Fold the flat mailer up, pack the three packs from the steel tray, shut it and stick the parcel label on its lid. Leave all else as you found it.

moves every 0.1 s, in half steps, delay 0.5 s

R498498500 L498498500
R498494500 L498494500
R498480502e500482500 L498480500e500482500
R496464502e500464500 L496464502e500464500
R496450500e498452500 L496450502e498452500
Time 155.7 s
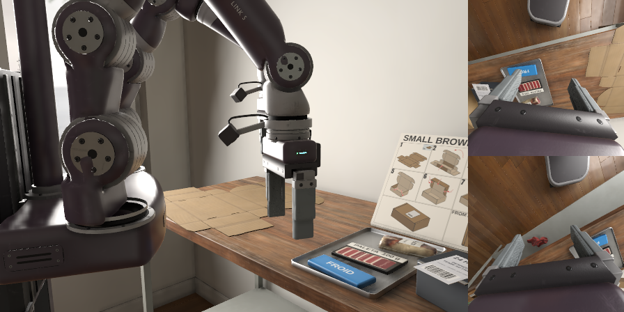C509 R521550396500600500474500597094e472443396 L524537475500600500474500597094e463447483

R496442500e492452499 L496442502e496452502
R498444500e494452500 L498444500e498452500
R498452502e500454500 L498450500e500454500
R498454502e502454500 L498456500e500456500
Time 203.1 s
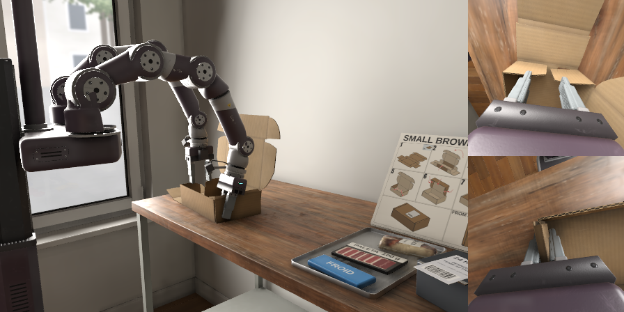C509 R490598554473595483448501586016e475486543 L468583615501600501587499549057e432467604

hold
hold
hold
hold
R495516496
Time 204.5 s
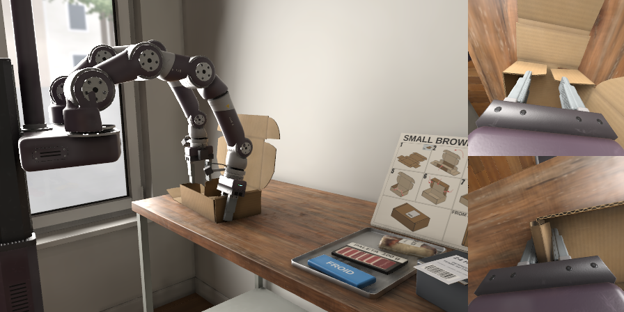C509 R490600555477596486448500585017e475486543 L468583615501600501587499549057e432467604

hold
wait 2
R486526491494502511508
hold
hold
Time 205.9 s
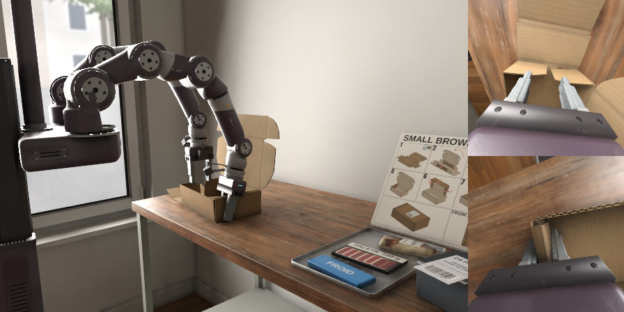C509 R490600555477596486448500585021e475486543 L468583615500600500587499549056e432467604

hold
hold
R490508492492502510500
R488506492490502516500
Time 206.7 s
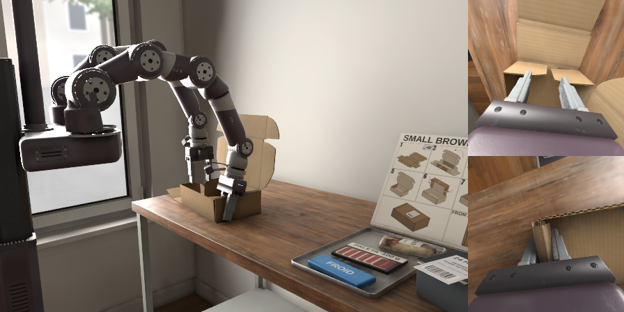C509 R490599554474595484448500585024e475486543 L468583615500600500587500549056e432467604

hold
hold
hold
R495512496492502512508
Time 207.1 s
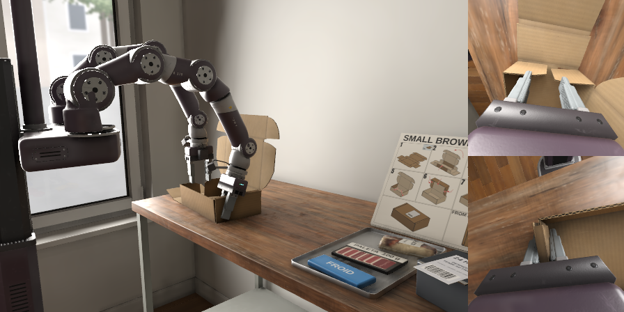C509 R489598554468593480448500585017e476488543 L467583615500600500587499549057e432467604

R495514496
hold
hold
R495514496494502511508
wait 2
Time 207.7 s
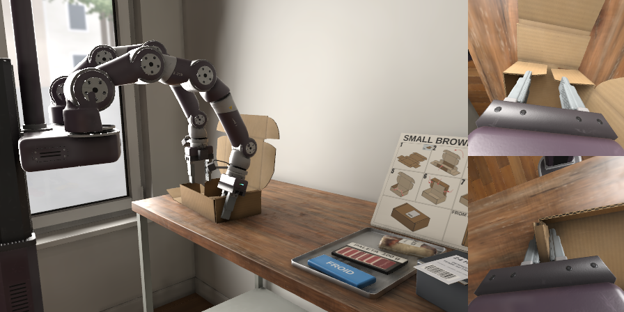C509 R489598554468593480448500585017e476489543 L467583615500600500587499549056e432467604

R495516496493502513509
R493518495
R493520495492502512500
R494522494491502514500
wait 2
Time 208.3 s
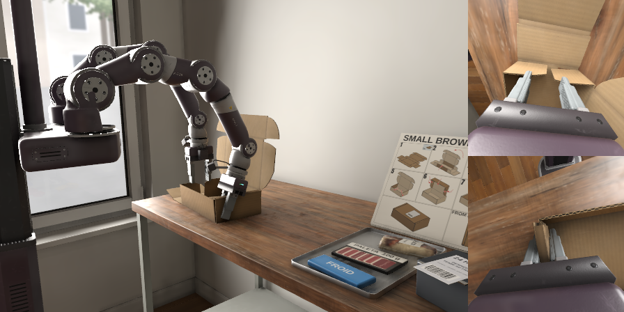C509 R489598554468593480448500585017e476488543 L467583615500600500587500549056e433467604

hold
hold
hold
R493518495492502512510
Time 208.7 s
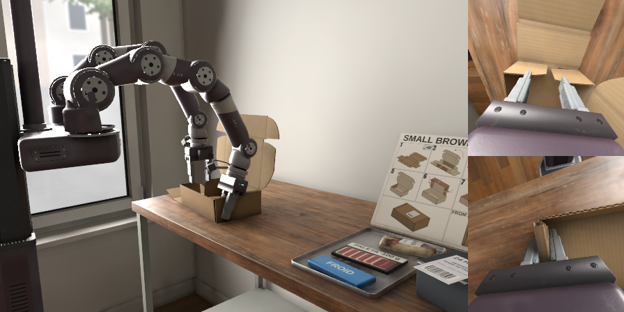C509 R489598554468592480448500585018e476489543 L467583615500600500587500549056e433467604

R493514495494502511505
R493512495495502509500
R493508495
R493508495493500508500
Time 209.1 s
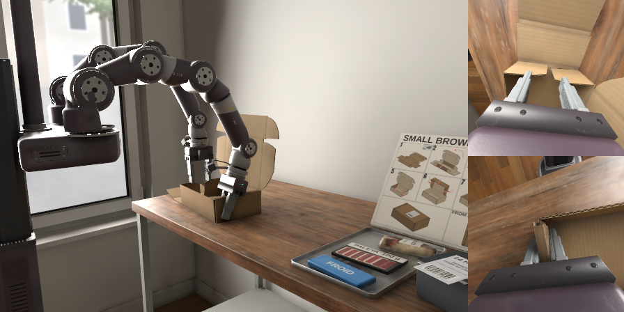C509 R489598554468592480448500585017e476489543 L467583615500600500587500549056e433467604

hold
R494510494492500506500
hold
R494510494492502506500
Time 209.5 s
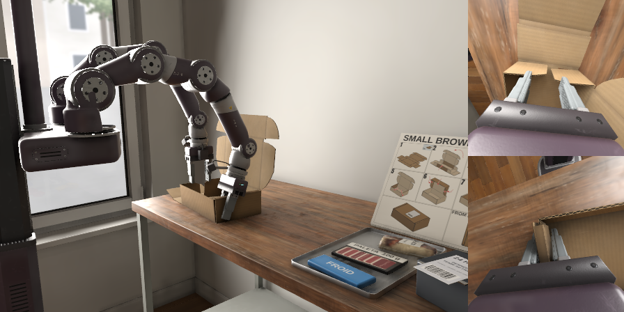C509 R489598554468593481448500585022e476488543 L467583615500600500587500549056e432467604

hold
R494510494492500506500
hold
R496510494494500506500
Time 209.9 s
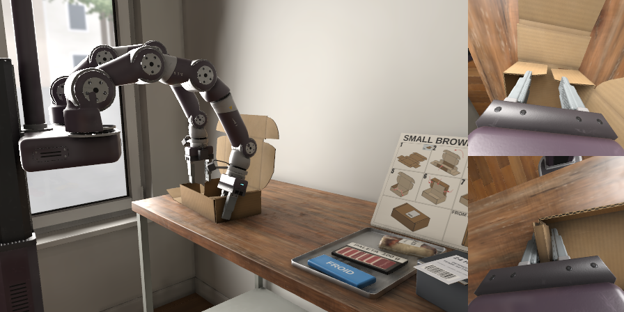C509 R489598553469593479448501585022e476488543 L467583615500600500587500549056e432467604

R496510494492500506500
hold
hold
R495510496494500506500
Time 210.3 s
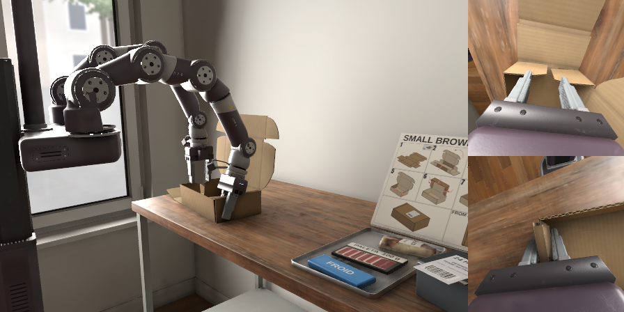C509 R489598553469593478448504586022e475488544 L467583615500600500587500549056e432467604

hold
hold
R496510494
R496512494494500506500
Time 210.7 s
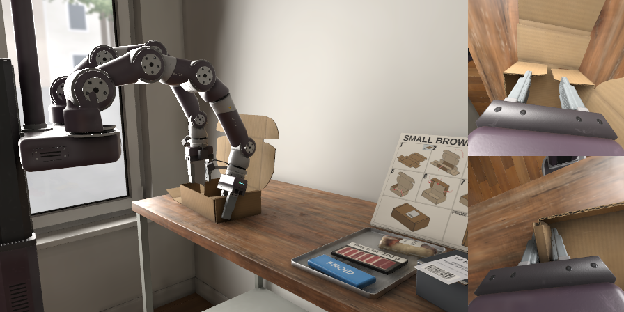C509 R489598553470592476448506585023e475488544 L467583615500600500587500549056e432467604

hold
R496512492492500506500
hold
hold
R496512492494500506500
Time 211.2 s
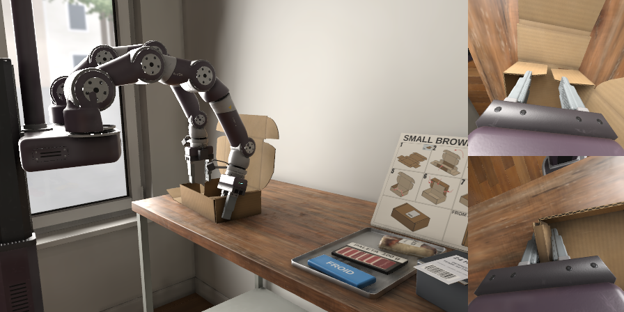C509 R489598553470592476448506585023e475488544 L467583615500600500587500549056e432467604

R497512490492500506500
hold
hold
hold
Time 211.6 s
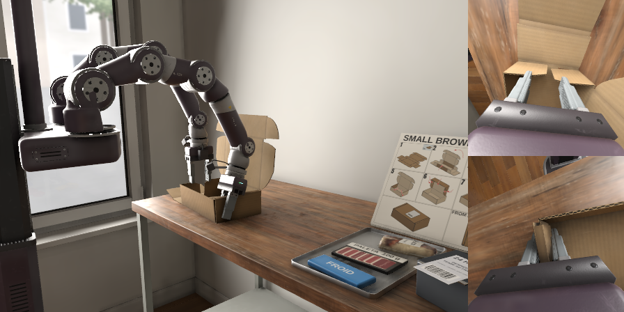C509 R489598553471592474448508585023e475488544 L467583615500600500587500549056e433467604

R495506496499500508506
R494500500503500510500
R493492502505500510500
R492488504507500509500
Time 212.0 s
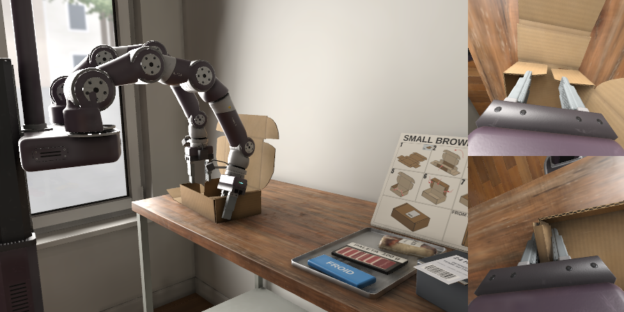C509 R490598552472592474449509585024e475488545 L467583615500600500587500549056e432467604

hold
R497496501
hold
hold
